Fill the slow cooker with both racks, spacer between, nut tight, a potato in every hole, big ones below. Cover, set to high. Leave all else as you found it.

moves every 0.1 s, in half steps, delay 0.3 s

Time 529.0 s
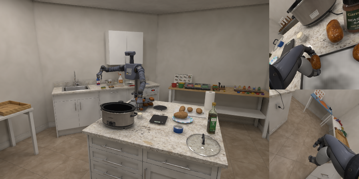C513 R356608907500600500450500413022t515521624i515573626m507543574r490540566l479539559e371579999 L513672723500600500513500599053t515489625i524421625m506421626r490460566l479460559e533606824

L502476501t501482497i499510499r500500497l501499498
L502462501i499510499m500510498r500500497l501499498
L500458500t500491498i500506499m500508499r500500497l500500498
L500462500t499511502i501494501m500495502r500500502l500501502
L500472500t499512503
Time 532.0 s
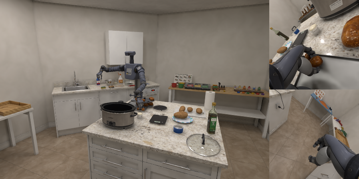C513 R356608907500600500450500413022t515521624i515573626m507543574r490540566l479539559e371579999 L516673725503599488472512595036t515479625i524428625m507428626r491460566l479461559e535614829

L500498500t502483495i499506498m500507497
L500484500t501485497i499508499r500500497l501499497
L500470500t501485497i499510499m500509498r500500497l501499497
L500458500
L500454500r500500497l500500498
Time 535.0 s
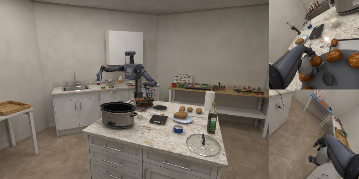C513 R356608907500600500450500413022t515521624i515573626m507543574r490540566l479539559e371579999 L547651753504599488465512593034t515477624i524428625m506429625r490458556l478458551e577615852

Lt500503500i500497500m500497500
Lt500504500i500496500m500496500
Lm500496500r500500501
Lr500503503l500501504
L500498500r500502506l500501503
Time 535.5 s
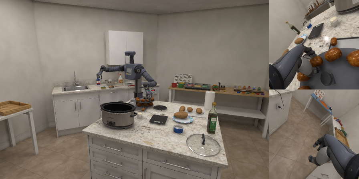C513 R356608907500600500450500413022t515521624i515573626m507543574r490540566l479539559e371579999 L547652753504599488465512593040t514480624i524425625m506426625r490458556l478458551e576616852

L500480500r500501504l501502506
L500458500t501501500r500500503l501501504
L497432501r500499504l500500503e512472484
L488418500499498502500l500500502e507468476
L454434492497494505500r500499503e486478464
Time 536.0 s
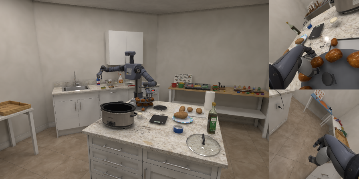C513 R356608907500600500450500413022t515521624i515573626m507543574r490540566l479539559e371579999 L547649753504599488465513593045t514483624i524423625m506422625r490460561l478460556e577616852

L417466484496492507500t500501500i500499500r500500502
L398490480494492506500l501500501
L395498478494492506500m500499500r500501501
L395502481496494507500
L397500482496494507500t500501500
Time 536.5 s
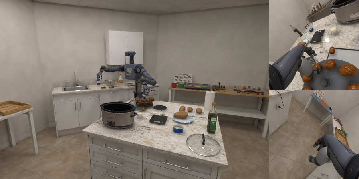C513 R356608908500600500450500413022t515521624i515573626m507543574r490540566l479539559e371579999 L535634751501599486461514591046t515484624i524422625m506422625r490459565l478460559e574610844

L397500482494494506500
L395500481494494506500i500499500
L395504481494494506500
L400512481494494506500l500501500
L410536485494494506500
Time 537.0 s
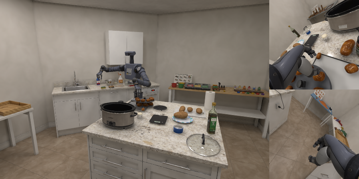C513 R356608907500600500450500413022t515521624i515573626m507543574r490540566l479539559e371579999 L506634745497598481454515588048t515485624i524422625m506421625r490460566l479460559e552614834

L426562487494494506500
L451582493495496504500
L475588495496498502500
L489572498
L497550501499498502500e496508507
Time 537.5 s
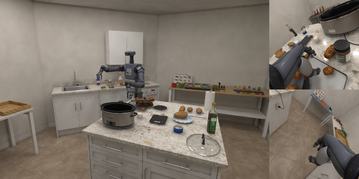C513 R355608907500600500450500413022t515521624i515573626m507543574r490540566l479539559e371579999 L482644741493597477448517584049t515485624i524421625m506421625r490460566l479461559e529618831

L499524502
L502508501
L500500500
hold
hold
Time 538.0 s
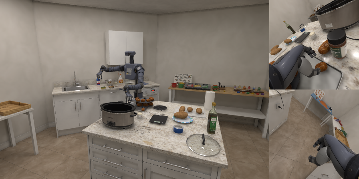C513 R356608907500600500450500413022t515521624i515573626m507543574r490540566l479539559e371579999 L479658740493597475447517583049t515485624i524421625m506421625r490460566l478461559e524621833

hold
L500518500500508500500
L501538498500514500500
L504552498500512500500
L501554498499508502500
L500548500
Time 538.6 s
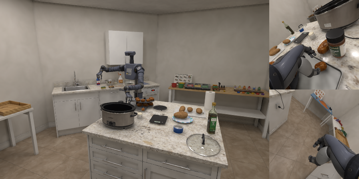C513 R356608907500600500450500413022t515521624i515573626m507543574r490540566l479539559e371579999 L479661740492597476450517585049t515485624i524421625m506421625r490460566l478461559e525621834

L500536500500502500500
L500520500
hold
hold
Lt500496500i500504500m500504500
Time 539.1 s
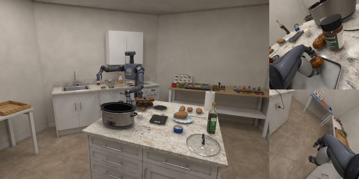C513 R356608907500600500450500413022t515521624i515573626m507543574r490540566l479539559e371579999 L479673740490597476455517588049t515485624i524421625m506421625r490460566l478461559e525624836

Lt500488500i500512500m500512500
Li500512500m500512500
Lt500489500i500511500m500507500
Lt500496499i499500499m500501498
Lt501489497i499502498m499504497r500500497l501499498
L500500500t502483496i498505498m499507497
L500488500r500500497l501499497
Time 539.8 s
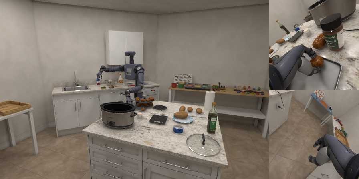C513 R356608907500600500450500413022t515521624i515573626m507543574r490540566l479539559e371579999 L479673740490597476455517588035t515480625i525430626m507429626r490460566l478461559e525624836

L500472500i499509499m500510498r500500497l501500497
L502460501m500510497
L502454501t500485496r500500497l500500498
L502460501r500500497l500500498
L500472500
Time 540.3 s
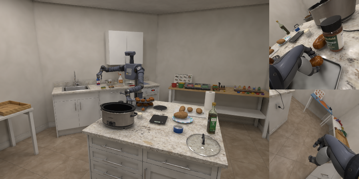C513 R356608907500600500450500413022t515521624i515573626m507543574r490540566l479539559e371579999 L479671740490597476455517588034t516477624i523428625m506428625r490460563l479460556e525623836

L498486499r500499497l500499498
hold
hold
Lr500499499l500499499
L502496501
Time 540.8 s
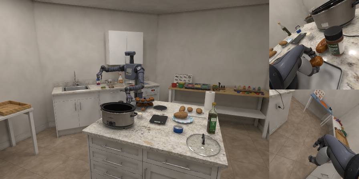C513 R356608907500600500450500413022t515521624i515573626m507543574r490540566l479539559e371579999 L479662740490597476455517588034t515478624i524429626m506429625r490460559l479460553e527622835

L503478502
L509456505r500499499l500499499e518490492
L513430510e528484488
L520412514
L535410523
L551420536
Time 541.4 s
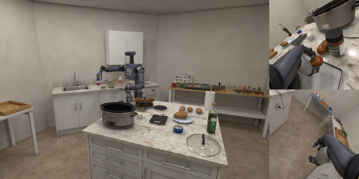C513 R355608907500600500450500413022t515521624i515573626m507543574r490540566l479539559e371579999 L480657740490597476455517588034t515478624i524429626m506429625r490458557l478458551e529621834

L567442548
L581466556
L589486561e603496537
L590496564e606492545
L588500563
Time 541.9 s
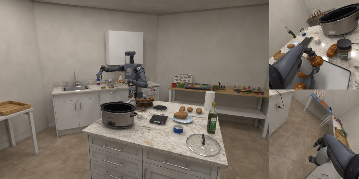C513 R355608907500600500450500413022t515521624i515573626m507543574r490540566l479539559e371579999 L491636748490596475455518588034t515478624i524429626m506429625r490458556l478458551e543619834

L588500563
L588500563
L590502564
L590502564
L587506562e553508596
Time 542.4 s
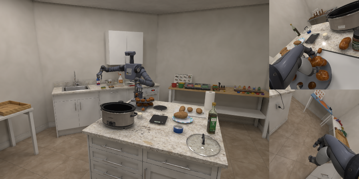C513 R356608907500600500450500413022t515521624i515573626m507543574r490540566l479539559e371579999 L515634765490596476455517588034t515478624i524429626m506429625r490458556l478458551e569617847

L576530553e539510596
L559556541e524514590
L537566524
L517564510
L505552503
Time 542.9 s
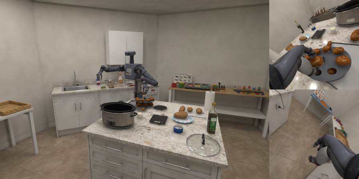C513 R356608907500600500450500413022t515521624i515573626m507543574r490540566l479539559e371579999 L538637781489596476455517588034t515478624i524429626m506429625r490458556l478458551e585619871

L499540502t500488498i499506499m500506499r500499500
L500520500t500496500i500502500m500502500
Lt500501500i500499500m500499500r500501500
Lt500502500i500498500m500498500r500501500
Lt500503500i500497500m500497500
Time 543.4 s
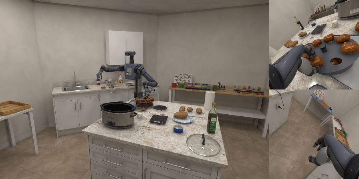C513 R356608907500600500450500413022t515521624i515573626m507543574r490540566l479539559e371579999 L543652785490597476455517588034t515478624i524429626m506429625r490458556l478458551e585623882

L500500500t500504500i500496500m500496500
Li500495500r500500503l501502502
Lr500501503l501503504
Lr500501507l500502504
Ll500501503
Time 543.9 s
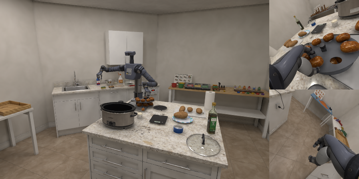C513 R356608907500600500450500413022t515521624i515573626m507543574r490540566l479539559e371579999 L543653785490597476455517588041t514482624i524426626m506425626r490458556l478458551e584624883

L500496500
L500478500r499500502l500500502
L499456502500502500500r499500502e512484484
L492430502500504500500e515478474
L481412505501506498500r500500502l501500502e511476460
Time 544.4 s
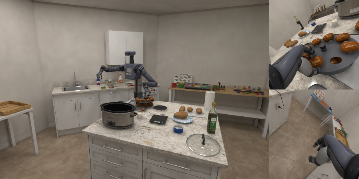C513 R356608907500600500450500413022t515521624i515573626m507543574r490540566l479539559e371579999 L543652785490597476455517588046t514484624i524422626m506423626r491459563l478461555e584624883

L456412512504512498500e506474446
L434422518505518496500e500470436
L419434520506522494500l500500501e494468427
L411442522506524494500e490462418
L407448525506526494500e486456413
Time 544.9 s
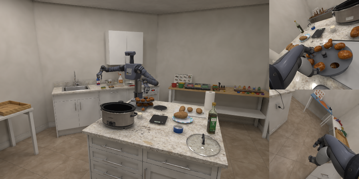C513 R356608907500600500450500413022t515521624i515573626m507543574r490540566l479539559e371579999 L538634786489597477460517590046t514484624i524422626m506423626r490460566l479461558e587618874

L406452527506528494500m500499499e479446412
L402458526507528495500e474436409
L402466526506528497500t501501500m500499500e470420411
L418476522505524496500e478412427
L436486519504518498500e478424446
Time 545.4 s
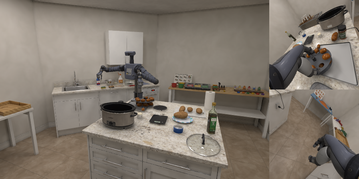C513 R356608907500600500450500413022t515521624i515573626m507543574r490540566l479539559e371579999 L514618793491598484483514597046t514484624i524422626m506423626r490460566l478461559e584607852

L444490516505516499500e473454459
L440490516505518499500i500499500e447514464
L420488518504522498500e411564462
L400490525505528496500t500501500m500499500
L391486529506530494500e385536459
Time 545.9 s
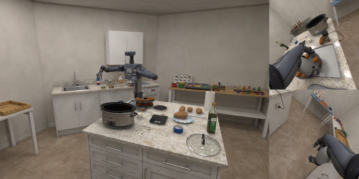C513 R356608907500600500450500413022t515521624i515573626m507543574r490540566l479539559e371579999 L494612799493599490503510599047t515485624i524422626m506422626r490460566l478461559e576587833

L392486530506530494500e398502461
L398484529506528494500e407482465
L411486527505526496500e418480474
L433490519504520498500e441480482
L458496513503512499500e468482488
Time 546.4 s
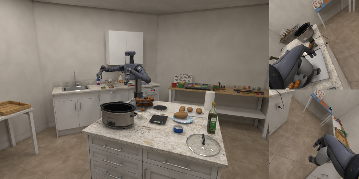C513 R355608907500600501450500413022t515521624i515573626m507543574r490540566l479539559e371579999 L468609806497600496528504596049t515485624i524421626m506421626r490460566l478461559e548598823

L481496505502506501500
hold
hold
hold
hold
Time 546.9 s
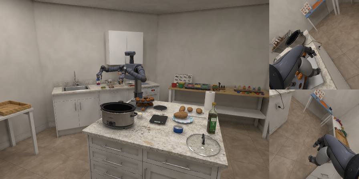C513 R355608907500600500450500413022t515521624i515573626m507543574r490540566l479539559e371579999 L452607811500600500543500590049t515485624i524421626m506421626r490460566l478461559e534593818

hold
B500500496
B500500487
L500500500 B499500474
R498500503 L496500502 B499500463
B499500453
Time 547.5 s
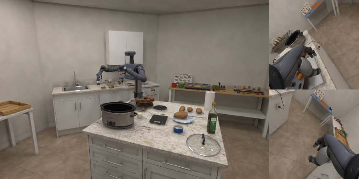C513 R355608908500600500450500414022t515521624i515573626m507543574r490540566l479539559e371579999 L452607811500600500543500590049t515485624i524421626m506421626r490460566l478461559e534593818

R499500506 B498500444
B498500436
L501498503 B498500431
B498500426
B499500423
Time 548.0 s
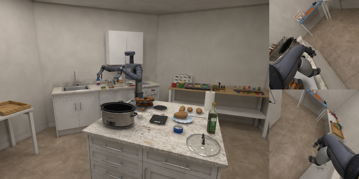C513 R351608931500600501437500422022t515521624i515573626m507543574r490540566l479539559e383579999 L432607820500600500556500583049t515485624i524421626m506421626r490460566l478461559e514593814

B499500423
R499500502 B499500424
L500500500 B498500428
B499500433
B499500441
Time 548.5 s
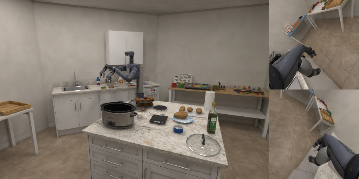C513 R354608973500600500418500443022t515521624i515573626m507543574r490540566l479539559e410579999 L400607845500600500577500564049t515485624i524421626m506421626r490460566l478461559e477593816

R500500496 B499500449
B499501459
L502500497 B500501470
B501501482
hold
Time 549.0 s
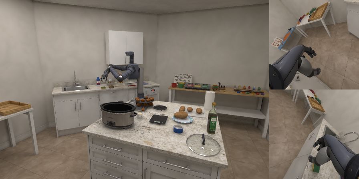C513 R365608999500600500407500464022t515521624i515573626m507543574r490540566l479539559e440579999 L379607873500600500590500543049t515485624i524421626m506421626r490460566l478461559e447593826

R499500495 L500502496 B503501500
B507501505
B512501508
R496500500 B517501509
B522501511
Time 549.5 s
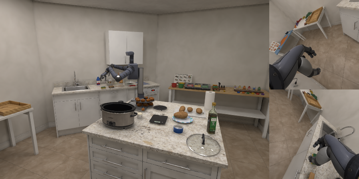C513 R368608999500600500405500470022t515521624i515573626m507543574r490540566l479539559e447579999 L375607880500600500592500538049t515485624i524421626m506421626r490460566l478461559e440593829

B527501512
B531500514
B535500516
L498500499 B539500521
L499500497 B543501525
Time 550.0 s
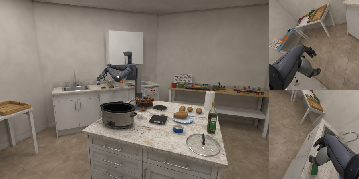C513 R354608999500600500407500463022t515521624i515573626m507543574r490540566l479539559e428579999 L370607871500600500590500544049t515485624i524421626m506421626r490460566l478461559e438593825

R498502496 B547501529
B551501531
B555501533
B558501537
B560501541
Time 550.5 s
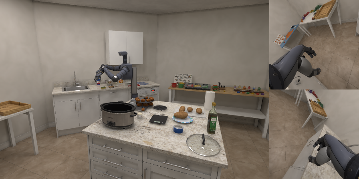C513 R327608988500600500411500454022t515521624i515573626m507543574r490540566l479539559e393579999 L357606854500600500585500553049t515485624i524421626m506421626r490460566l478461559e430593816

B563501544
B565502546
B568502549
L500502496 B570502550
B571503552
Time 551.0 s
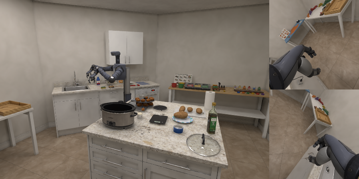C513 R291608956500600500419500441022t515521624i515573626m507543574r490540566l479539559e345579999 L341606829500600500576500565049t515485624i524421626m506421626r490460566l478461559e419593802

R499500497 B572503554
B573503553
B574503553
L503500499 B574504555
B575504555
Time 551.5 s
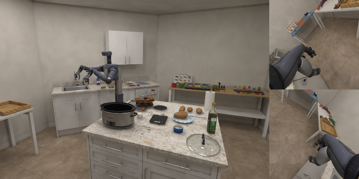C513 R255608910500600500432500426022t515521624i515573626m507543574r490540566l479539559e292579999 L328607795500600500561500579049t515485624i524421626m506421626r490460566l478461559e411593784

B574504553
B573503551
B572503551
B572504552
B570504551
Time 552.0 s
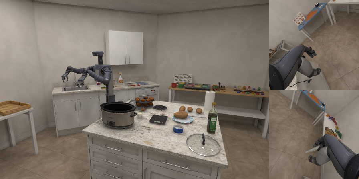C513 R228608854500600500449500414022t515521624i515573626m507543574r490540566l479539559e245579953 L323607757500600500544500590049t515485624i524421626m506421626r490460566l478461559e406593763

B567503547
B565503545
B563503545
B561503543
B557503540
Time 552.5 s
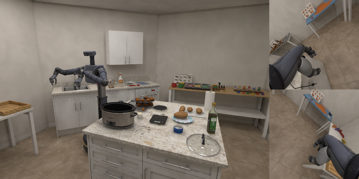C513 R213608798500600501466500406022t515521624i515573626m507543574r490540566l479539559e210579898 L325607720500600500526500597049t515485624i524421626m506421626r490460566l478461559e405593742

B554502538
L502498501 B551502535
L501498503 B547502533
B543502530
B539502526
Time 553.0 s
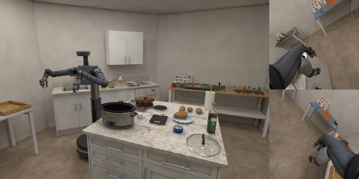C513 R209608748500600501482500402022t515521624i515573626m507543574r490540566l479539559e190579847 L333607691500600500510500600049t515485624i524421626m506421626r490460566l478461559e408593725

B534501523
R500498504 B530501519
L500498504 B526501516
L498498503 B521501513
B516501509
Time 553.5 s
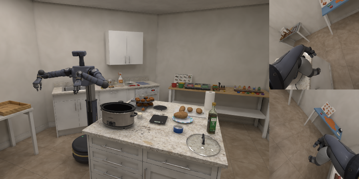C513 R212608713500600501494501400022t515521624i515573626m507543574r490540566l479539559e181579809 L341607670500600500498500600049t515485624i524421626m506421626r490460566l478461559e412593714

B511501506
B507501504
B503501503
B502501508
B505501516
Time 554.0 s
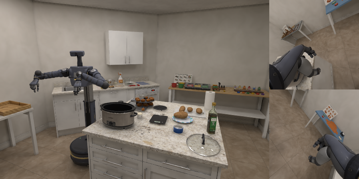C513 R213608698500600501499501400022t515521624i515573626m507543574r490540566l479539559e178579793 L345607661500600500493500600049t515485624i524421626m506421626r490460566l478461559e413593708

B510501526
B514501532
L504504493 B517501538
R503502495 B520501544
B523501550
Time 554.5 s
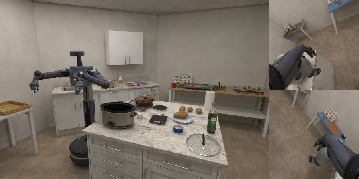C513 R218608691500600500504500400022t515521624i515573626m507543574r490540566l479539559e178579783 L351606661500600499488501599049t515485624i524421626m506421626r490460566l478461559e417593710

R502498501 B526502557
L503500499 B528502563
R505500496 B530502566
B531502569
L502500501 B532502574
